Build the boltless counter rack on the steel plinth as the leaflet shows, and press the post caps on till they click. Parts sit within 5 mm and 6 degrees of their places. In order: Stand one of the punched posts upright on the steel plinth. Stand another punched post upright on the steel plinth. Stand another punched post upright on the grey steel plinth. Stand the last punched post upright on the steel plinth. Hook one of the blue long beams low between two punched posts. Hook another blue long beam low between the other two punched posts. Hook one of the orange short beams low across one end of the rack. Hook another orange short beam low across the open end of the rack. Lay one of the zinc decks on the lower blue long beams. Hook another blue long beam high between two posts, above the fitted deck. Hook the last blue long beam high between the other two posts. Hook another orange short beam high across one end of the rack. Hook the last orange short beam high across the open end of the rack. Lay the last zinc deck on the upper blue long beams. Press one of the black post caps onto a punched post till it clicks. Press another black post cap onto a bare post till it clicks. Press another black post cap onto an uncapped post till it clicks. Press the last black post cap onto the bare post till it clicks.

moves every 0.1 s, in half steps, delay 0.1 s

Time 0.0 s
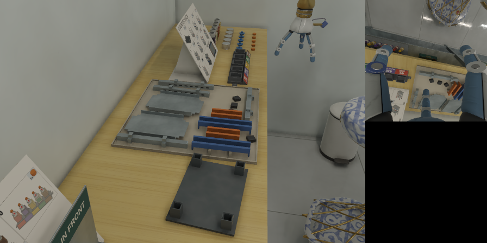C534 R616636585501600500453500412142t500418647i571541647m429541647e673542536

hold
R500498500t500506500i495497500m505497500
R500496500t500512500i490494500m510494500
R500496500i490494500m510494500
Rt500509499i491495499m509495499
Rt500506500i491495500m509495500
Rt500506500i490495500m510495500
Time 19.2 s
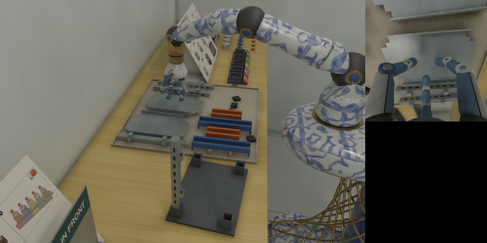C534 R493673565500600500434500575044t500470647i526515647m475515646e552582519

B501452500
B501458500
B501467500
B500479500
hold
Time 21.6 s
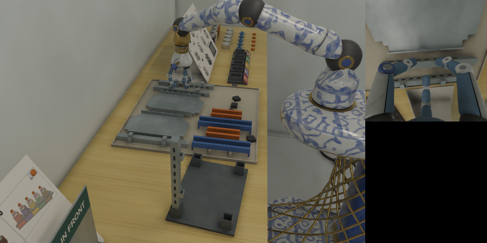C534 R497673588500600500434500575044t500470647i526515647m475515646e556582539

R506526505t500509497i489494496m510494496
R505532504501502498500t500503499i496498499m503498499
R504528502t500509497i489494496m511494496
R502524501t500496501i505503502m496503502
R503526499t500496502i506503503
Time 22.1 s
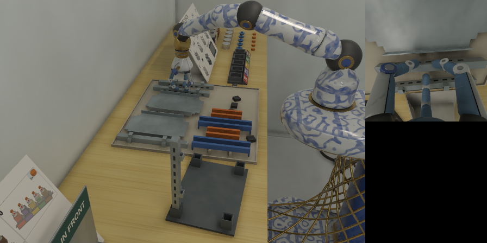C534 R498679588501600500434500575026t500477644i517510643m482510644e555585540

R504524502i510505505m493504503
Ri512506507
Ri514507508
Ri515509509
R503518499i517510509
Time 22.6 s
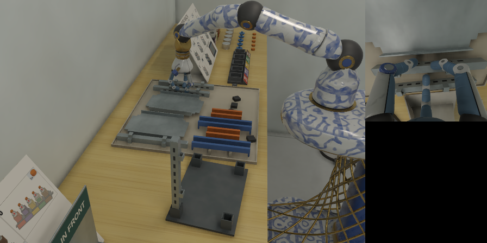C534 R498680589499600501434499575034t500472647i517509641m476514646e555585540

R503510499i518511510
R503498499i519512510
R501490498i520512509
R499486497i519512506
R498488499i500500499
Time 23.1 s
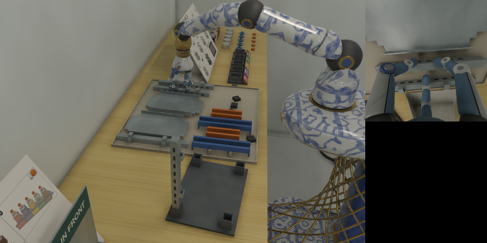C534 R498678589500600500434500575047t500472647i534519651m476514646e556583540

R500492500i490494496
Ri488493495
Ri492495497
R500500500
R499510497
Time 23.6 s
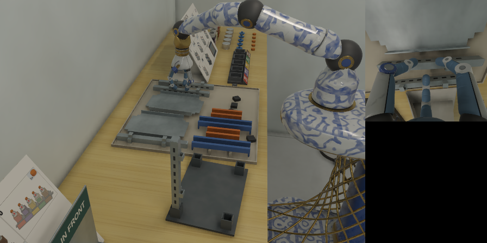C534 R498676588501600500434500575041t500472647i525515647m476514646e556583540

R498520495
R499524497
R501522498
R500514500
hold
